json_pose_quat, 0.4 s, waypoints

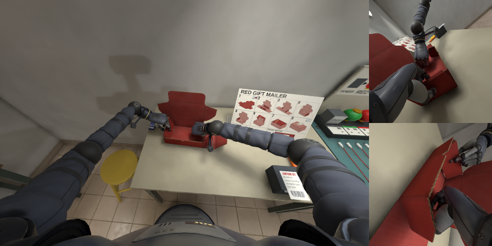R 578 -96 793, 43 -24 -87, 27 96 -13, 0, tips 21 34 108, 20 47 106, 6 46 64, -10 44 57, -22 42 51. L 574 110 836, -3 -31 -95, 13 94 -31, 4, tips 16 -36 122, 16 -65 125, 7 -46 62, -10 -43 56, -22 -42 51. Base. Head 0 50. Camera 123 -1 1442, 64 0 -77, 0 -100 0
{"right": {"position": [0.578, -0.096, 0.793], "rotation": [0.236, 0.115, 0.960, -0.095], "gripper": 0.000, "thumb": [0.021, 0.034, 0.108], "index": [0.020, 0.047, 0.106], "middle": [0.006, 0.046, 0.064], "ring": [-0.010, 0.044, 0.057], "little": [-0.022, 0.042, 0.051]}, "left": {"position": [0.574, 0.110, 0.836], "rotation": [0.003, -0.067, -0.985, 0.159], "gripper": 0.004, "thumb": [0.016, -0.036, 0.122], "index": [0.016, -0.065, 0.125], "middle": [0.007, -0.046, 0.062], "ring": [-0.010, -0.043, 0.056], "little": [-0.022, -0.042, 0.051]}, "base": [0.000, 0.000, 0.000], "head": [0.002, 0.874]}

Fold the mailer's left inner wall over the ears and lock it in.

{"right": {"position": [0.580, -0.095, 0.792], "rotation": [0.238, 0.117, 0.960, -0.091], "thumb": [0.021, 0.058, 0.093], "index": [0.023, 0.033, 0.094], "middle": [0.007, 0.045, 0.062], "ring": [-0.010, 0.043, 0.056], "little": [-0.021, 0.042, 0.051]}, "left": {"position": [0.576, 0.110, 0.834], "gripper": 0.000, "thumb": [0.017, -0.047, 0.119], "index": [0.018, -0.049, 0.120], "middle": [0.007, -0.045, 0.063]}, "head": [0.003, 0.872]}
